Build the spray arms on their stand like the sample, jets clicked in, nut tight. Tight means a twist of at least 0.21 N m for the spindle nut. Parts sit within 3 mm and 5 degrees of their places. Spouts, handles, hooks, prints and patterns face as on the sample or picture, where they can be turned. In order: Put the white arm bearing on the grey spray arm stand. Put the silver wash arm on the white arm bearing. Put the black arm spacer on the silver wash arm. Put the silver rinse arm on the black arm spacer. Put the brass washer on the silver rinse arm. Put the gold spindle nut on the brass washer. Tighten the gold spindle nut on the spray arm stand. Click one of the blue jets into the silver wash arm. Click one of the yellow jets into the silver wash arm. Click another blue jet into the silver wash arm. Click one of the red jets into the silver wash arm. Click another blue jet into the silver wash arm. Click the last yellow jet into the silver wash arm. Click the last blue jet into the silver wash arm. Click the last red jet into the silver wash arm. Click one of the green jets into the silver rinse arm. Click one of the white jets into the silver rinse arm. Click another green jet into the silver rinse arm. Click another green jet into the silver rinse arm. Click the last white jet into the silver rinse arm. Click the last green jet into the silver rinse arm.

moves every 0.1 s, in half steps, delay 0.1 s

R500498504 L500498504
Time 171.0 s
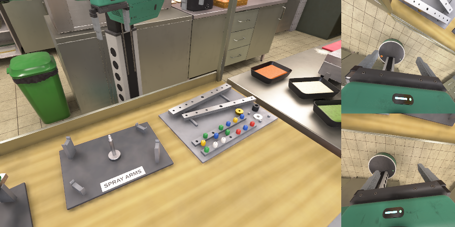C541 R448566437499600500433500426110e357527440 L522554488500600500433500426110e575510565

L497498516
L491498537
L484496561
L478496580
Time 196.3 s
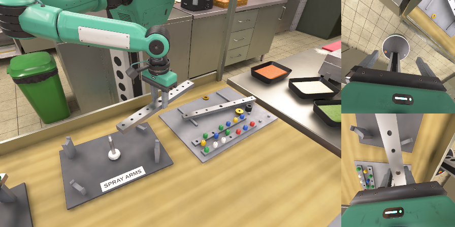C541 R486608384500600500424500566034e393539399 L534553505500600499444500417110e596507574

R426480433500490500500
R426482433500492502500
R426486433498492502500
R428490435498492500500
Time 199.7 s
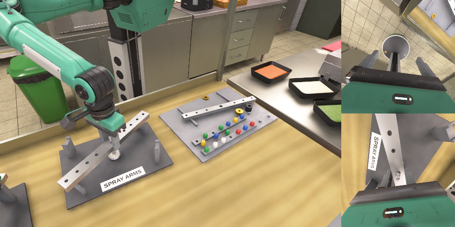C541 R454626354500600500416500554034e381541405 L534553505500600499444500417110e596507574

R498532504
R500522504
R498510504
hold
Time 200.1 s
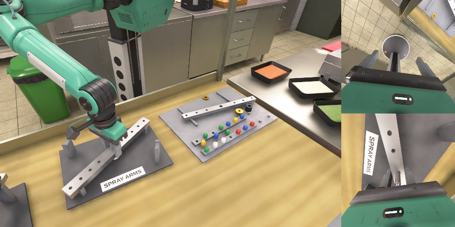C541 R453630354500600500416500554034e382542404 L534553505500600499444500417110e596507574

hold
hold
R500502504500500500512
hold
hold
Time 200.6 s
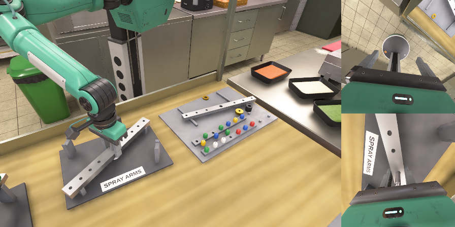C541 R454631354500600500416500554046e382542404 L534553505500600499444500417110e596507574

hold
R498482502
R500458502
R500434504
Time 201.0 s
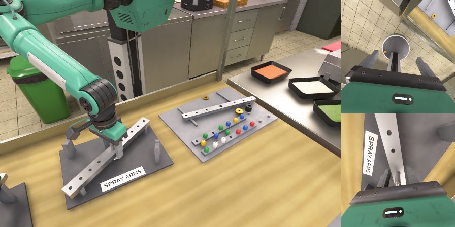C541 R453629354500600500416500554046e381541405 L534553505500600499444500417110e596507574

R500414504
R500416502
R502434504
R519458512
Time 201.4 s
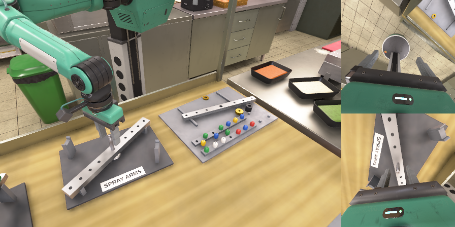C541 R454612354500600500416500554046e378540407 L534553505500600499444500417110e596507574

R544482522500496502500
R569498535500492502492
R586504544500492500500
R594506551500490500500
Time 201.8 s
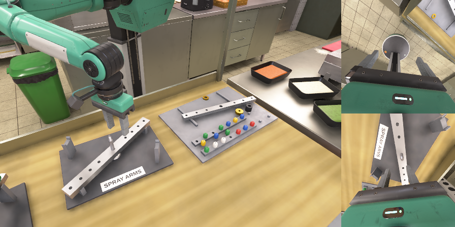C541 R468609360499600500414500550038e386541402 L534553505500600499444500417110e596507574

R596508551500490500500e569498466 Le500502498
R598508551500490500500
R598506549500490498500
R596512551500490498500
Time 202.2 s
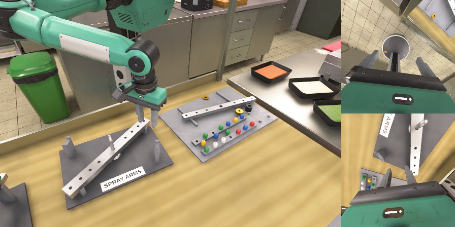C541 R487611370499600500410499544038e401541395 L534553505500600499444500417110e596507574

R596510549500492500500
R596510549500490500500
R596512551500490500500e596502483
R596512551500490500500
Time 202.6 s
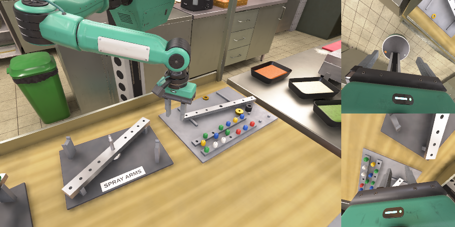C541 R508614380499600500407499537038e420542391 L534553505500600499444500417110e596507574

R598508549500490498500
R596510549500490498500
R596512549500490500500
R596514549500490500500
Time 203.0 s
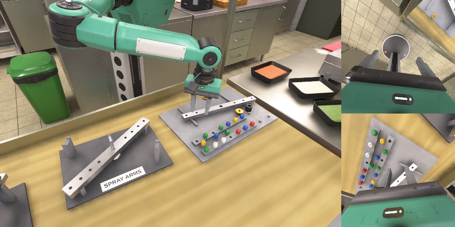C541 R530617390499600500405499530038e442544390 L534553505500600499444500417110e596507574

R596512549498492498500
R596512551498492498500e598506521
R596514551500490500500
R596514549500490500500
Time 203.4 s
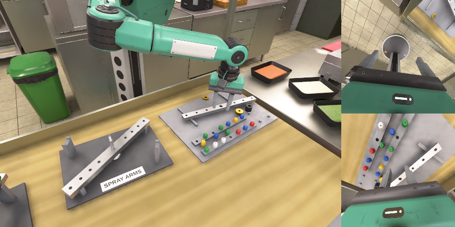C541 R552621401499600500403499524038e464546395 L534553505500600499444500417110e596507574

R594514549500490498500
R590514547500490498500
R582514542498492498500
R565514534498494498500
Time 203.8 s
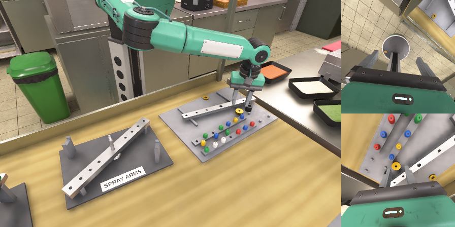C541 R572625411499600500401499516038e484550404 L534553505500600499444500417110e596507574

R544512524500494500500
R525508514
hold
hold
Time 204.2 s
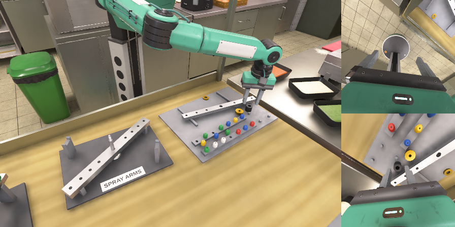C541 R581628415499600500401499513038e491552409 L534553505500600499444500417110e596507574

hold
hold
hold
hold
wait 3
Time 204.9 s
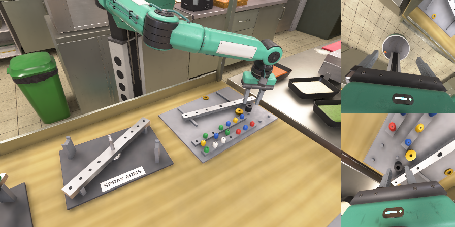C541 R581627415499600500401499513038e491552409 L534553505500600499444500417110e596507574

hold
R496512500
R496524500
R496526502
R498520502
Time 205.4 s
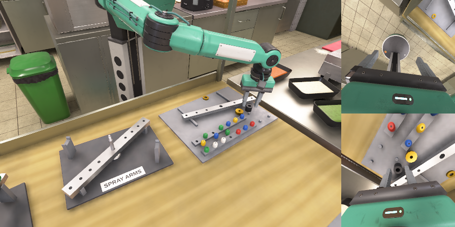C541 R581632415499600500401499513038e491554409 L534553505500600499444500417110e596507574

R498510502
hold
R498498502
R500498502500500500462
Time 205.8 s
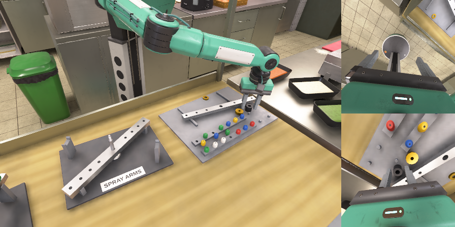C541 R581633415499600500401499513038e491555409 L534553505500600499444500417110e596507574

hold
hold
hold
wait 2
R498474502
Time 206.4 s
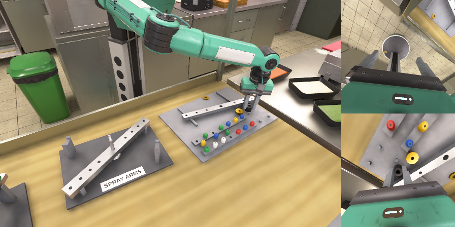C541 R581633415499600500401499513024e491555410 L534553505500600499444500417110e596507574

R496454500
R488452497498502498500
R475462492500504500500
R450468477500508500500
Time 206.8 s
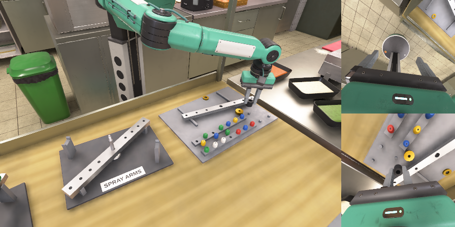C541 R577623413500600500401500515024e488550406 L534553505500600499444499417110e596507574

R425476465500512500500
R410478457500516500500
R404476455502518500500
R404478457502516500500e413482466
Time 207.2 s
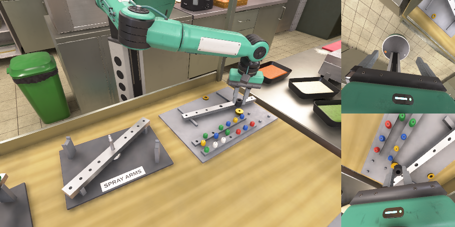C541 R560619405500600500403500526024e469546397 L534553505500600499444500417110e596507574

R404480457500516502500
R404480457500516502500
R404480455500516500500
R406478455500516500500
